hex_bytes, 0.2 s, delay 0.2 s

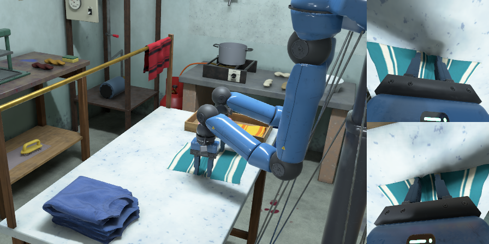R 173 746 1501, 0 100 0, 93 0 -37, 37. L 107 746 1295, 0 100 0, -95 0 31, 37. Base. Camera 759, 2 39 92, 100 -5 0

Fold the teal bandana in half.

800806800800800800B007FF805800800800800AFB800800800
